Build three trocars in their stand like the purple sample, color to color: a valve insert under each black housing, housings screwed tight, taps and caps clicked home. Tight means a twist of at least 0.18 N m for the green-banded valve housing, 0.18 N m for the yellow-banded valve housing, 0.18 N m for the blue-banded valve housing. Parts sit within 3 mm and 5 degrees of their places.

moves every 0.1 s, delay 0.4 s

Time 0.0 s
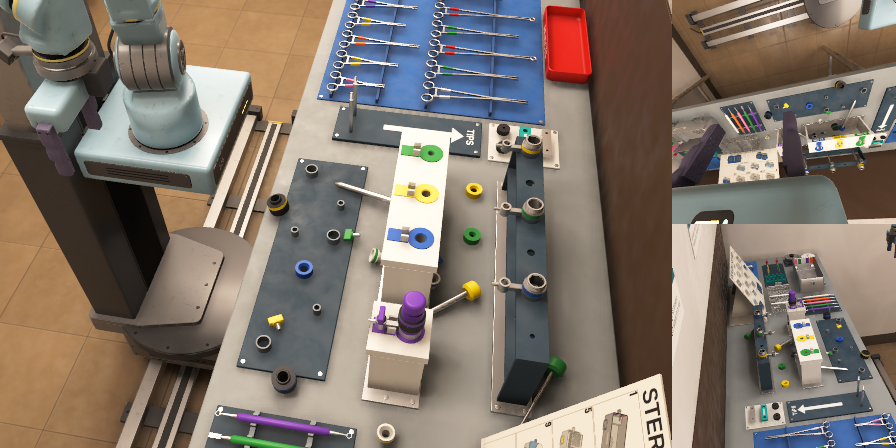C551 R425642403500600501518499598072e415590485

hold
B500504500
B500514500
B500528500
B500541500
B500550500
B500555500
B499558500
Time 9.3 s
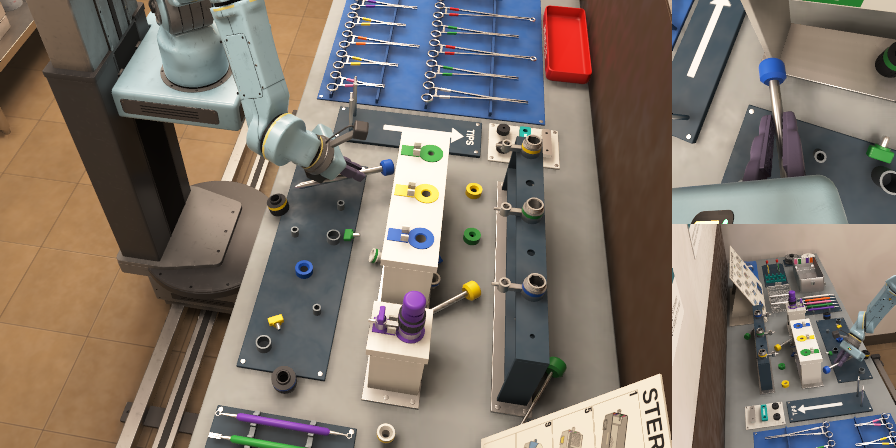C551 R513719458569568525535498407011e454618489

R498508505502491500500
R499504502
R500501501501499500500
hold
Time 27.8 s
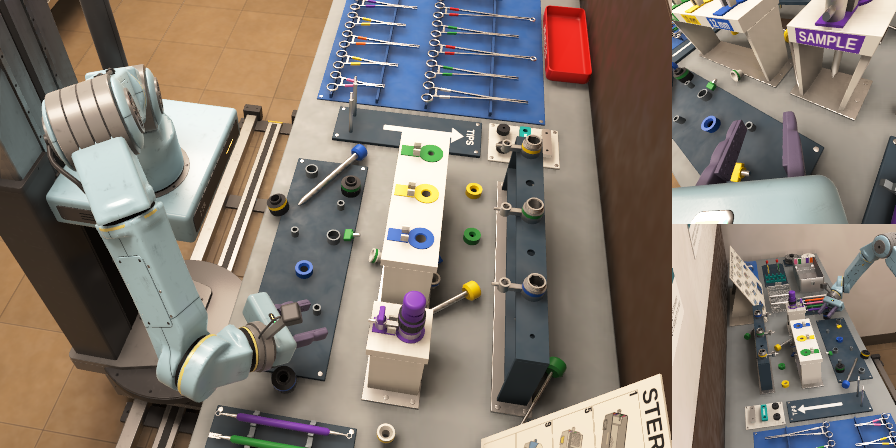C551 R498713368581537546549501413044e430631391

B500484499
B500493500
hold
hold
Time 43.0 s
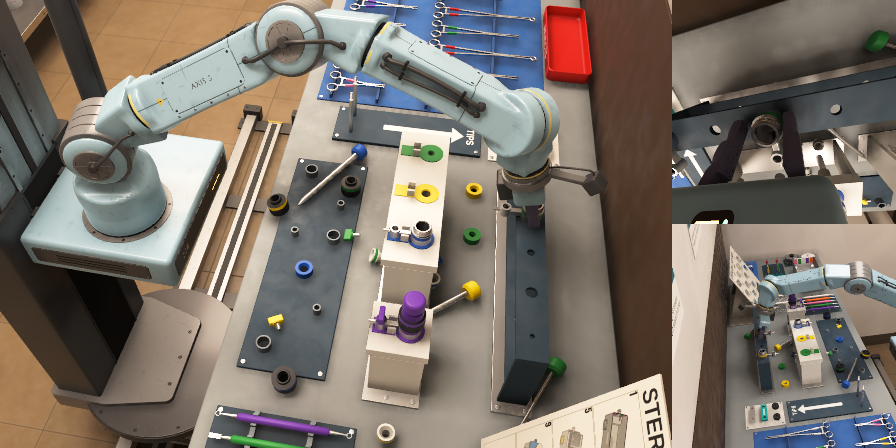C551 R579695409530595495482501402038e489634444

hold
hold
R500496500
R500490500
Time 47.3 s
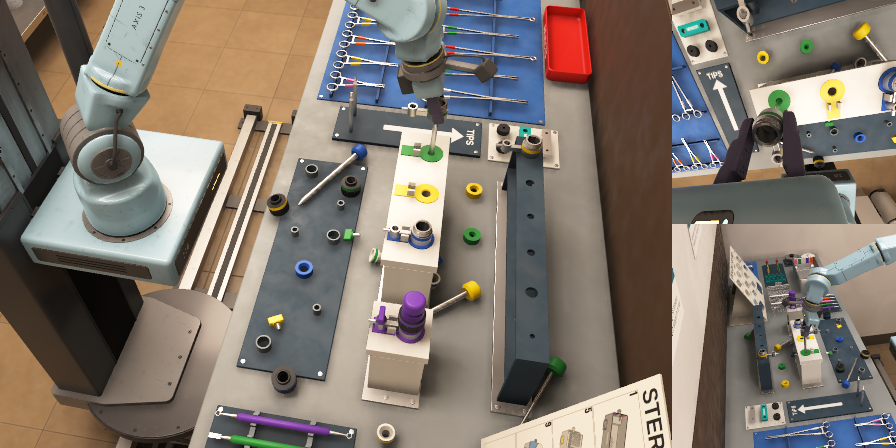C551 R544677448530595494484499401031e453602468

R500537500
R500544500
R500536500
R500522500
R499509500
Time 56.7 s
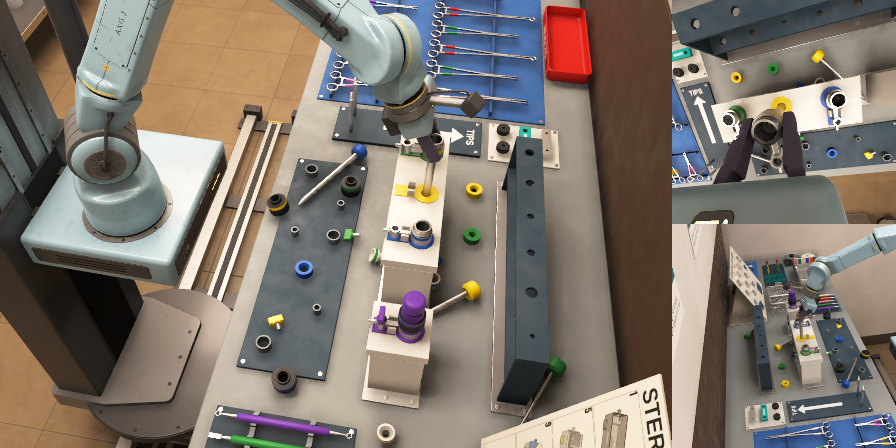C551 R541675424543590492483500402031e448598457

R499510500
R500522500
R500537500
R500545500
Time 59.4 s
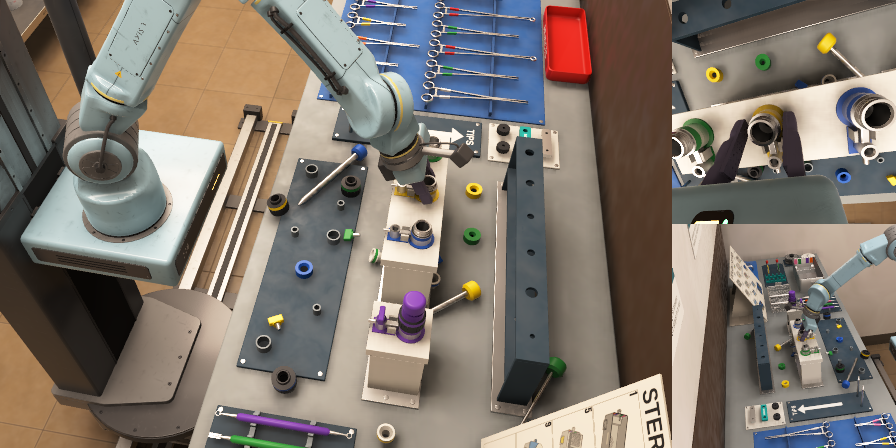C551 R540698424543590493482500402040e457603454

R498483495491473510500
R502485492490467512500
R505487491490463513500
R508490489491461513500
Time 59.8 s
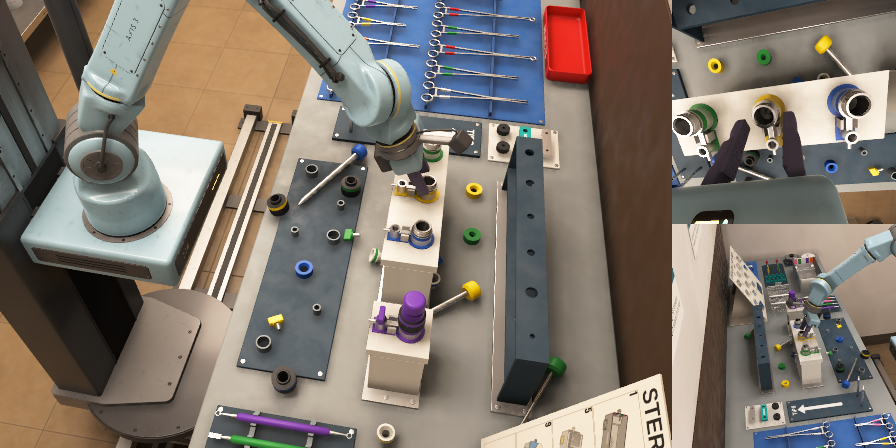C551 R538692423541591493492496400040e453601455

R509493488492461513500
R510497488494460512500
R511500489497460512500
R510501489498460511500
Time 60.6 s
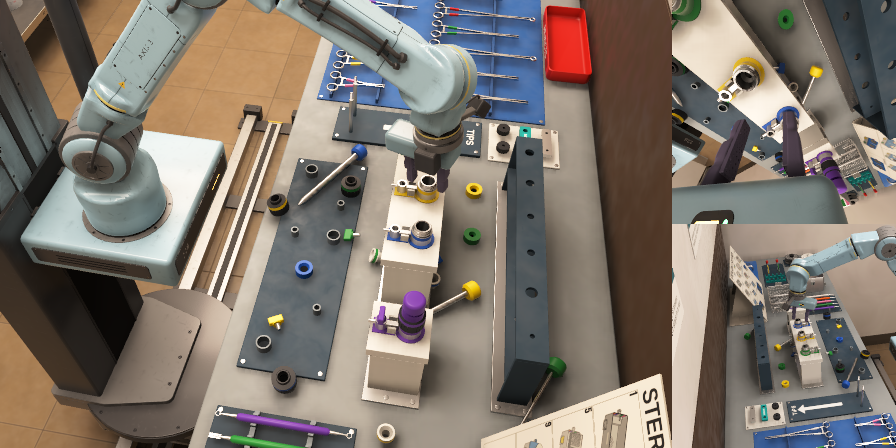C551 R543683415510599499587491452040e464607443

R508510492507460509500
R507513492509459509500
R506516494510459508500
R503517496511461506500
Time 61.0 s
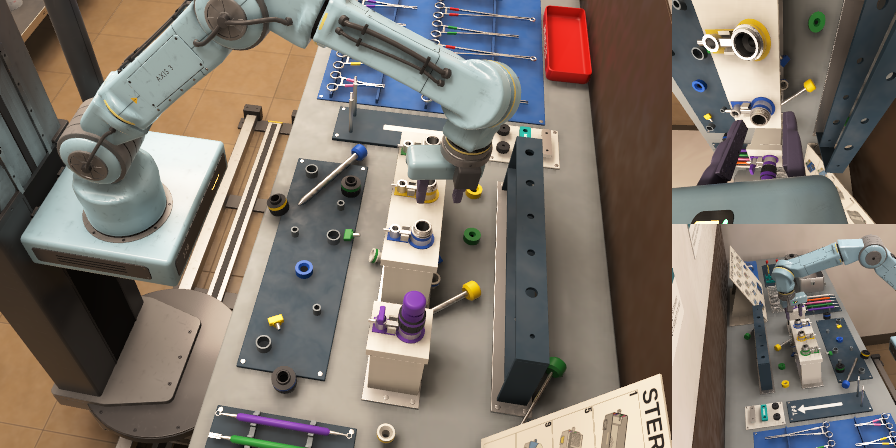C551 R547685411494600503599505512043e473617435

R501519497513462506500
R500519498513467506500
R499519500511474505500
R497523501507484503500
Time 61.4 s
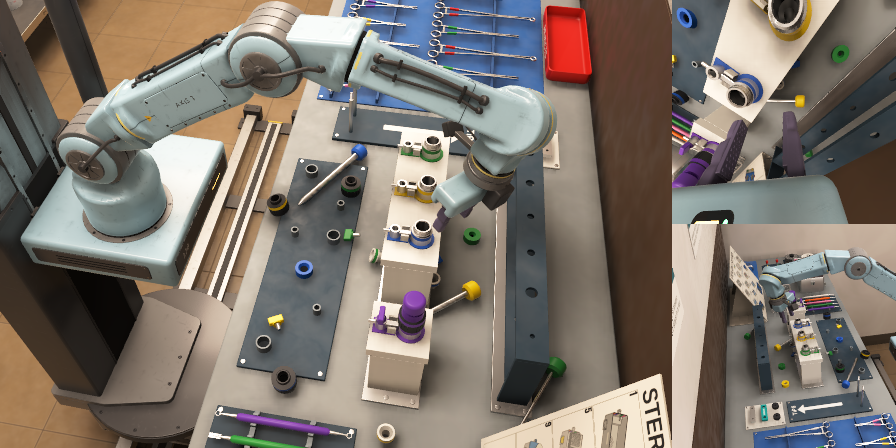C551 R550690408478597508573511567043e483630427

R495528500503492502500
R494534501501497502500
R494537501501500503500
R495526501
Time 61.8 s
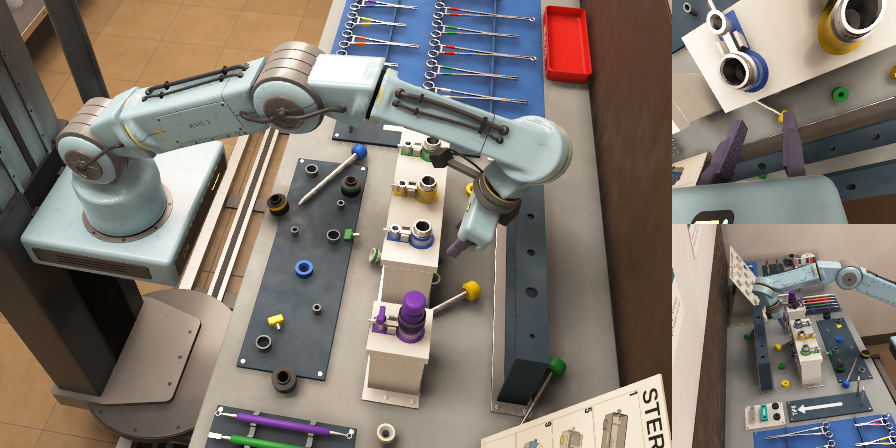C551 R550699407465593512531500595043e489641422

R497511501500501501500
R499503501
hold
hold
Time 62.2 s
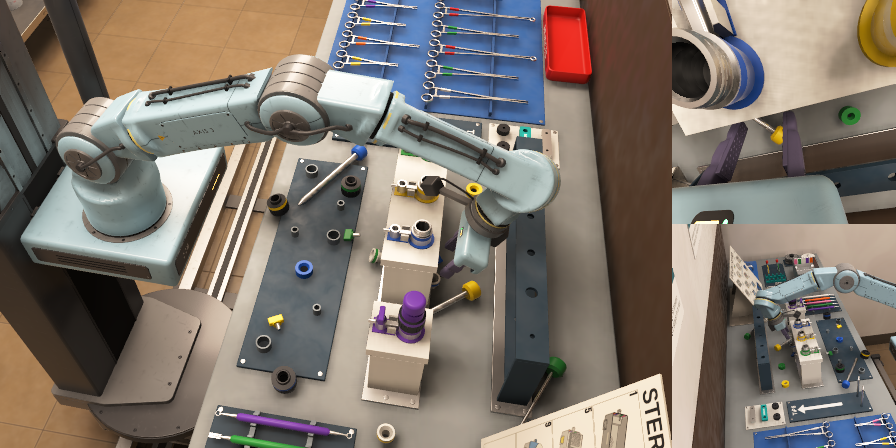C551 R548713407461591512525497597043e491645421

hold
hold
R498504500500500501500e499501496
R497509500500501501500
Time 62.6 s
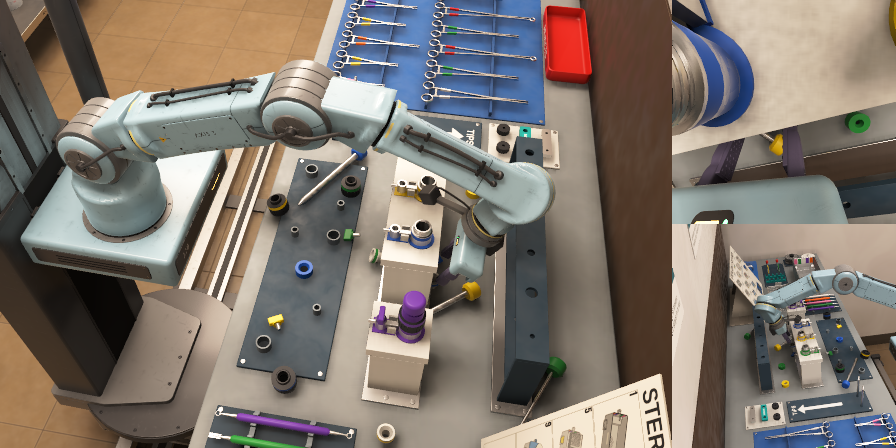C551 R547716407460591513525498597043e491646421

R497511501500501502500
R496510502500501502500
R496510501500502502500
R496510500500502503500
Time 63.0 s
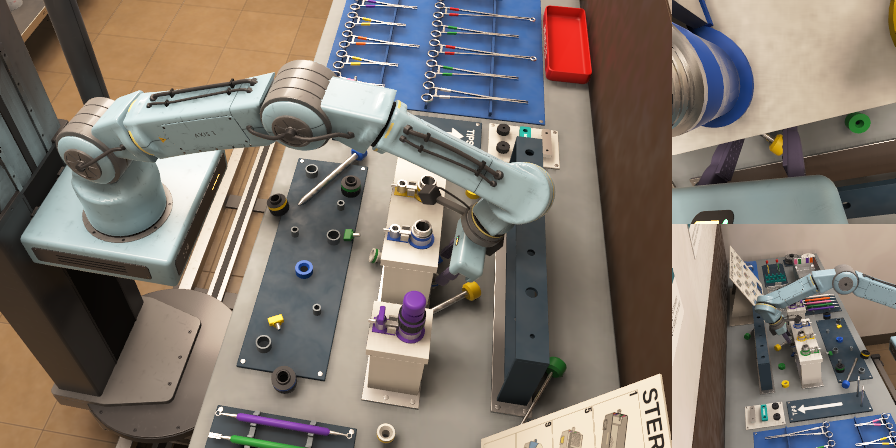C551 R547717407459591513525498597043e491646420

R496510501500502503500
R496508501500502502500
R497504500
hold
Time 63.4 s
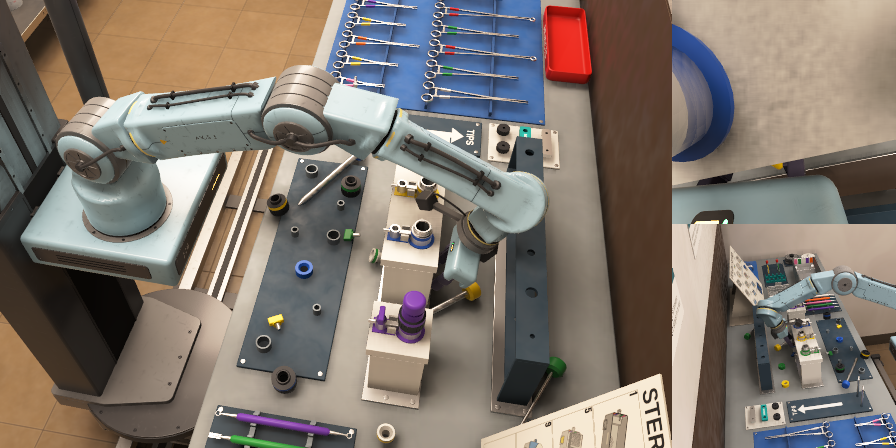C551 R545721408457589514528499596043e492648419

hold
hold
R499501498
R498502497500501501486
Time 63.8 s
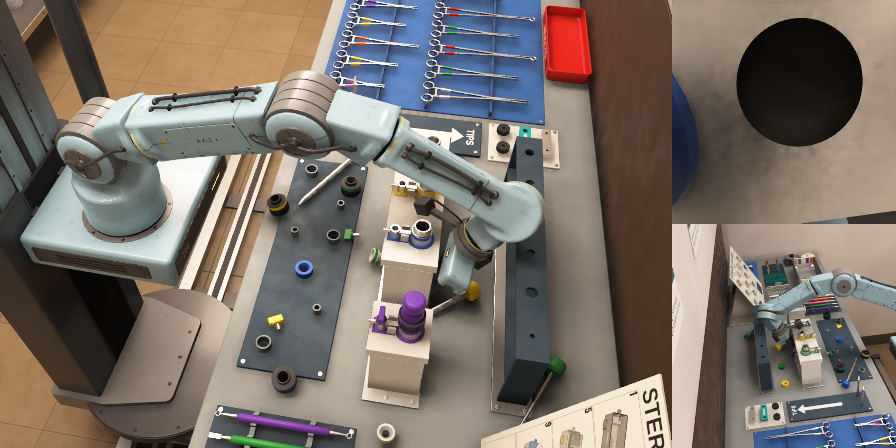C551 R543725408455588515530500595043e492649419

hold
hold
R500500500
R500500499500500500471
hold
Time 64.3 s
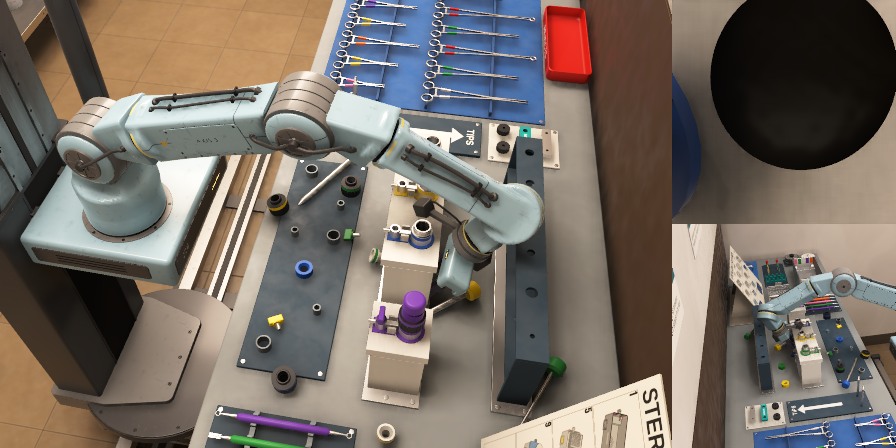C551 R543725408454588515531500595043e492649419

R500500500
hold
hold
hold
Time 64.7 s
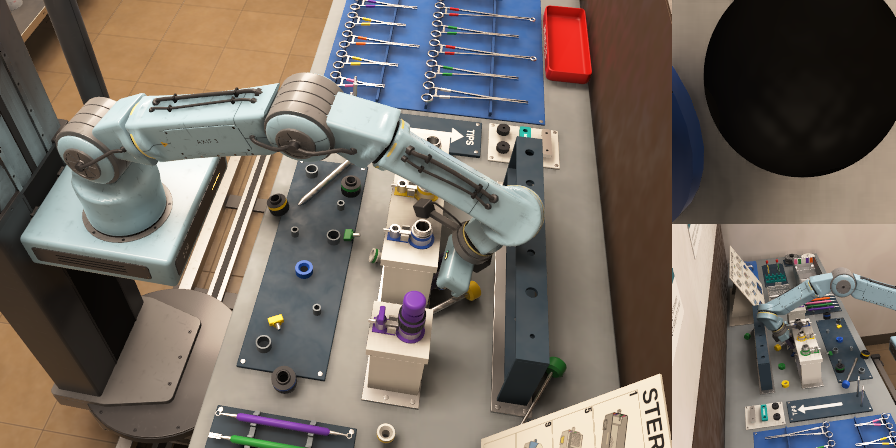C551 R543725407454588515531500595027e492650419

hold
hold
R502494500
R504487499500499499500
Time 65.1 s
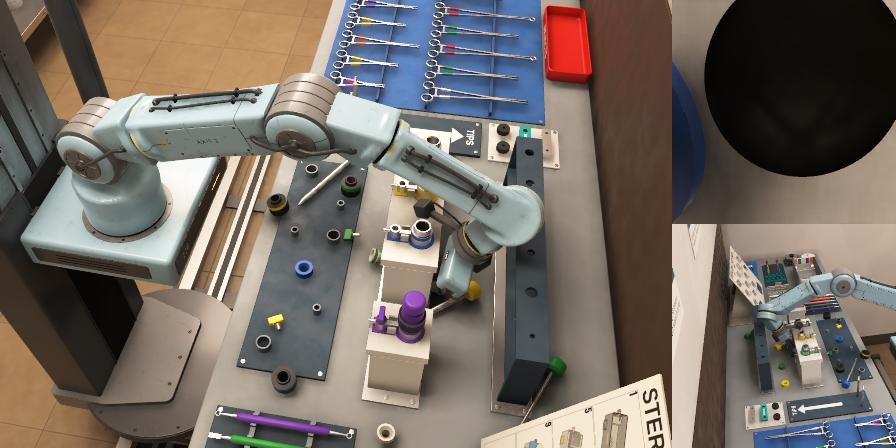C551 R543725407454588515531500595000e492650419

R506477497500496495500
R509469495499493489500
R512467492499486482500
R514470490500480478523
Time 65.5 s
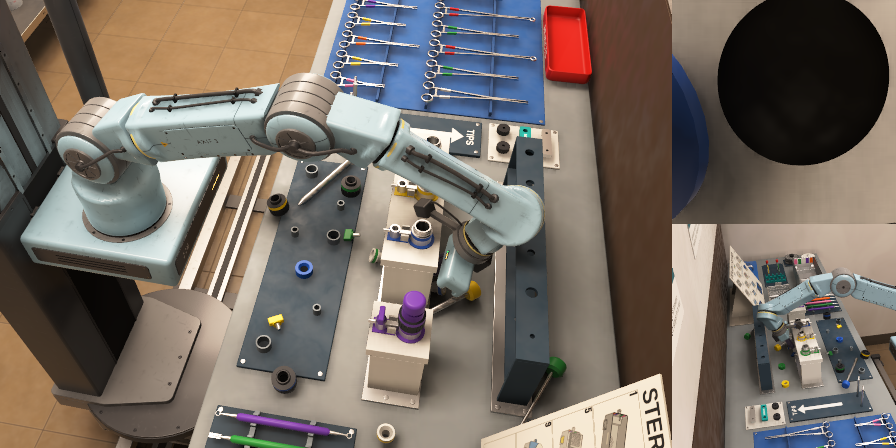C551 R543724407454588515531500595000e492650419

R512478487503479479500
R508490485506480483500
R505506485510479485500
R503517489513477486500
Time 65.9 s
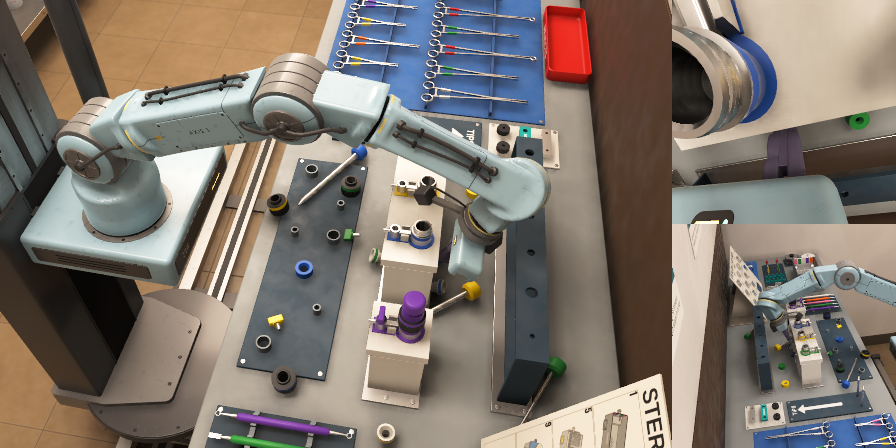C551 R547713405467594510519497598000e488640419

R501525494515476487500
R501527498515478489500
R500519500510486493500
R500510500504494497500
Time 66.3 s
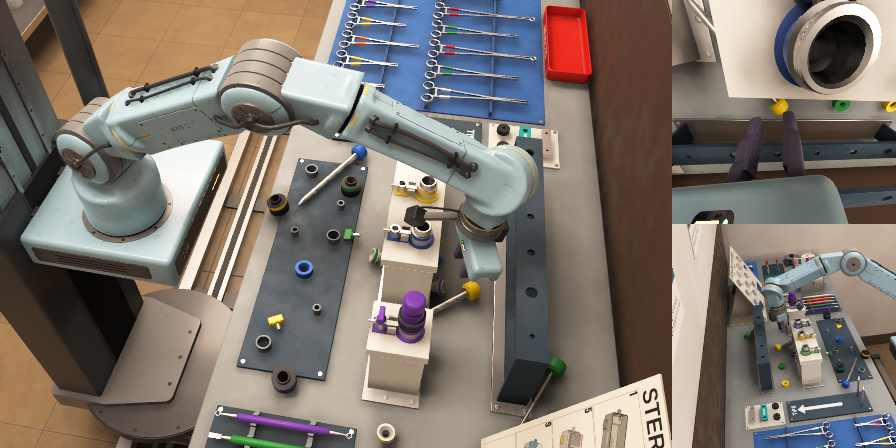C551 R551708399491599512485486598023e479633412

R500503501501498499500
R500502500
hold
hold
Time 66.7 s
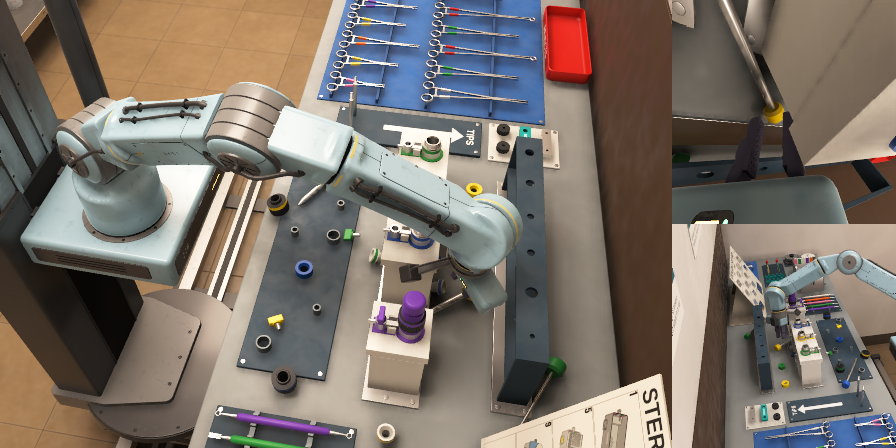C551 R552718397501595531454473584023e477639399

hold
R500505499500501500500
R499511499
R499514499500501499500
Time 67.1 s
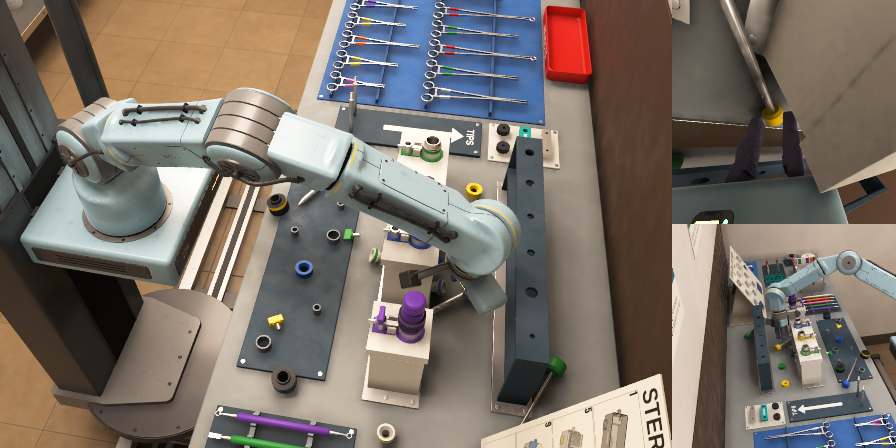C551 R552719398501595532452473583023e477639399

R499514500
R500513500
R500512499
R500506499
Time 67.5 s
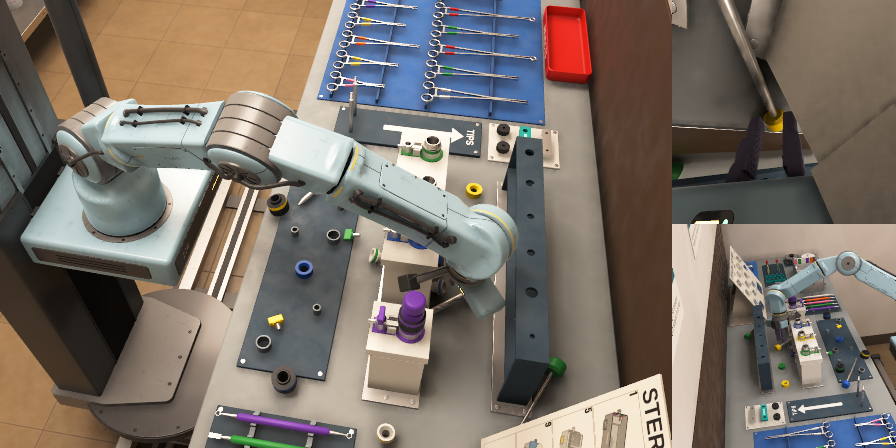C551 R551722397502595531452473584023e477640398

hold
hold
hold
R501503499
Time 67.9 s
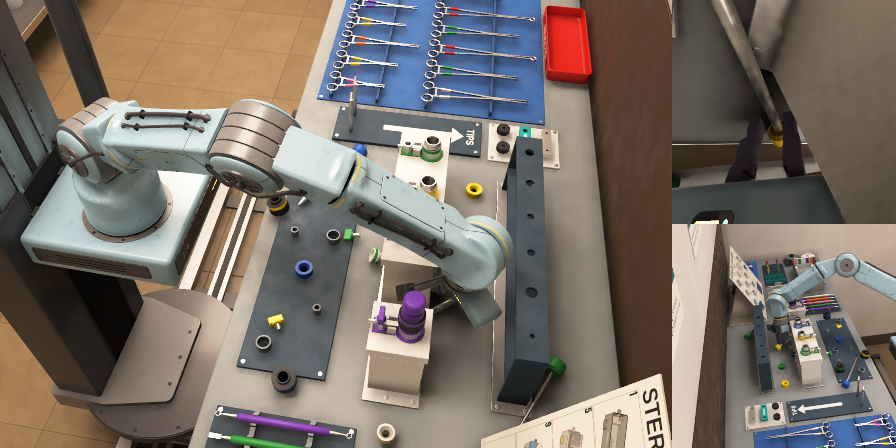C551 R551727397502595532453473584023e477643397

R502505497500500500477
hold
hold
hold
hold
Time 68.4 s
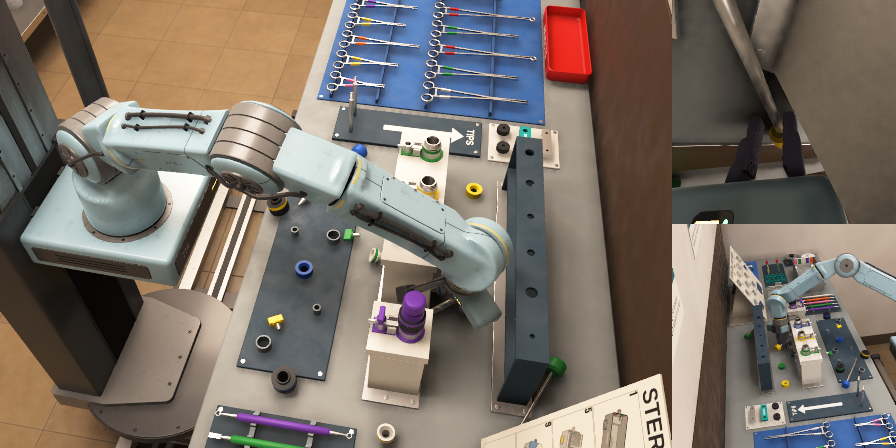C551 R552728397502595531453473584023e478643397

hold
hold
hold
R500496499500501500500
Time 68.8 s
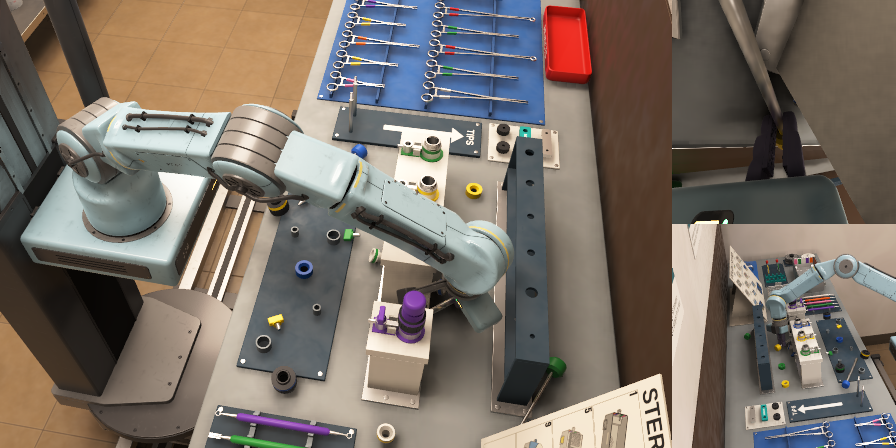C551 R552728396502595531453473584009e478644397

R500490498499503500500
R499480496498505501500
R498472495496507502500
R498466494495510502500
R497464492494512502500
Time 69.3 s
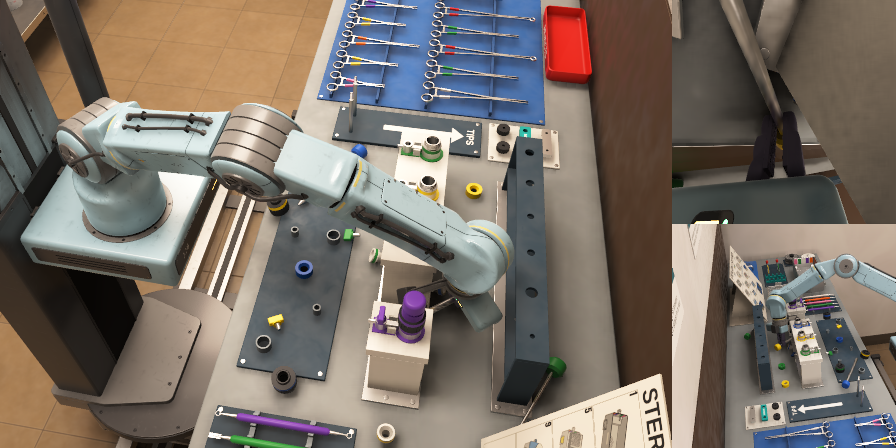C551 R552727396503595531454474585008e478644397

R495461491494513502500
R492460490493515503500
R487460487493517503500
R481462485492519502500e480473511
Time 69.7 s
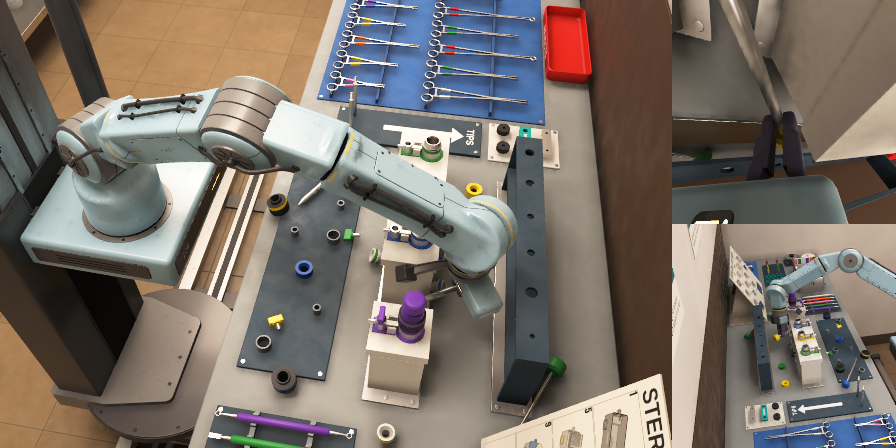C551 R551714394504597525466478591008e475636400

R472470484492520502500
R464479484492520502500
R455486486491523502500
R447491490491526502500
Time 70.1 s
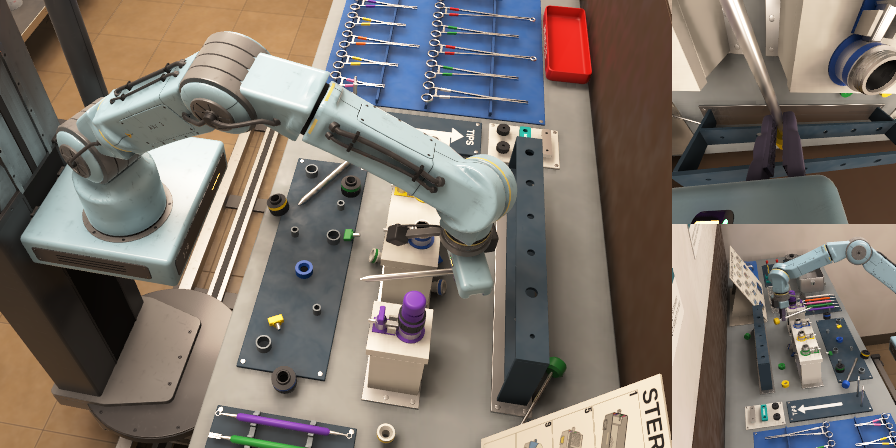C551 R548699389505599515486486598008e470625406

R441494495491528502500
R442499498491528502500
R446507501491527502500
R452517501492525502500
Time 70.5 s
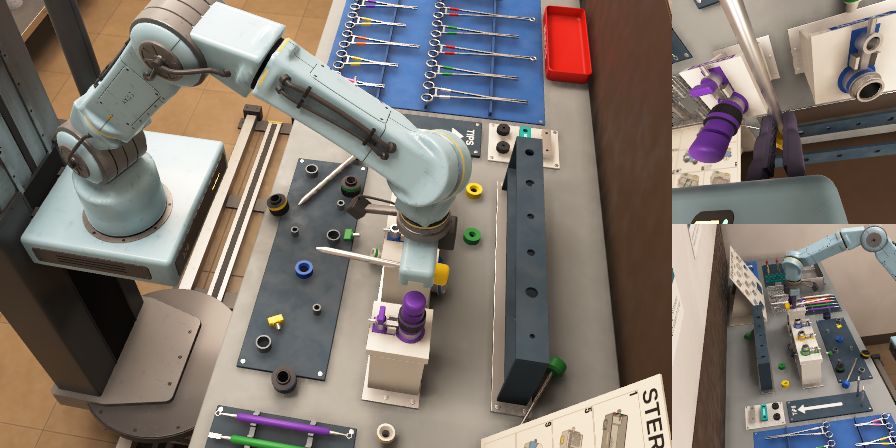C551 R529688382504600498524501597008e458612412

R461531501493524501500
R470543501493524501500
R479551501492523501500
R486553500493522501500
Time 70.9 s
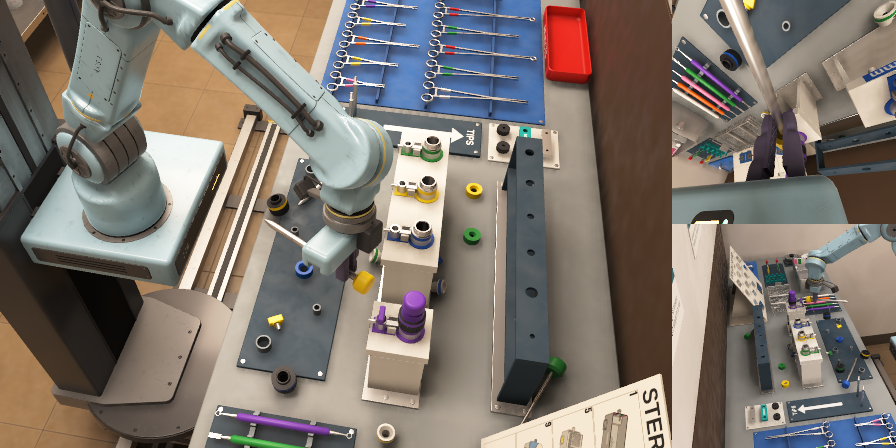C551 R504690381498599484562514577008e444600424

R491551500494519500500
R495545500495515500500
R498527500497508500500
R500511500498503500500
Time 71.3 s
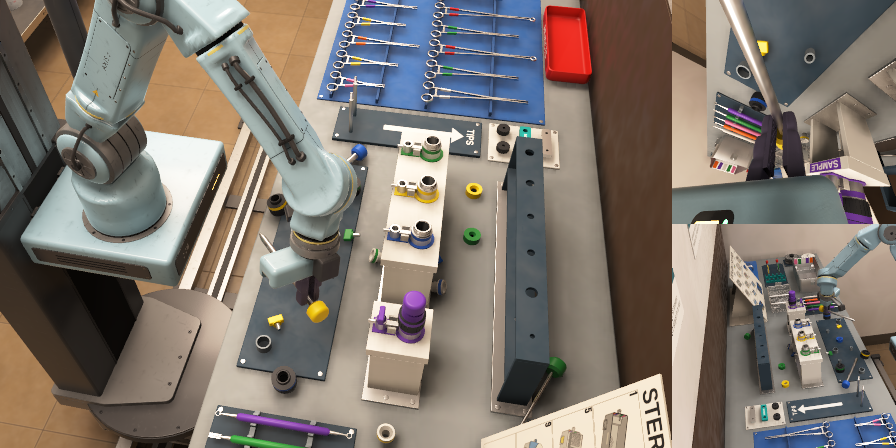C551 R492709381489596475584522549008e447600427

R500503500
hold
hold
R500500500
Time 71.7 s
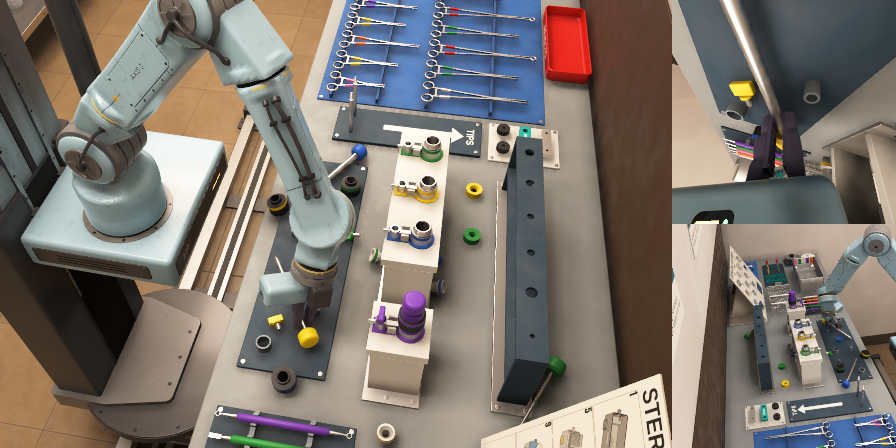C551 R490725381484594471592525531008e462609427

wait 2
R500500500
R500502500
R500505500
R500506500
R500505500
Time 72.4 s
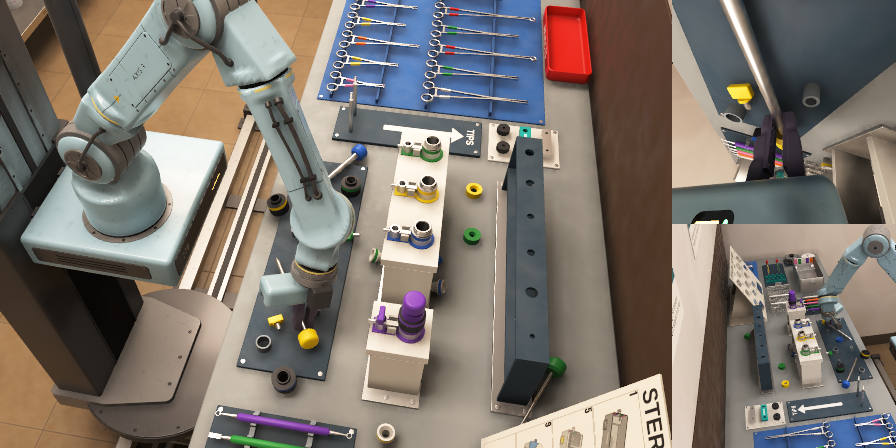C551 R490726381484594470592525531008e463610427

R500500500
hold
hold
hold
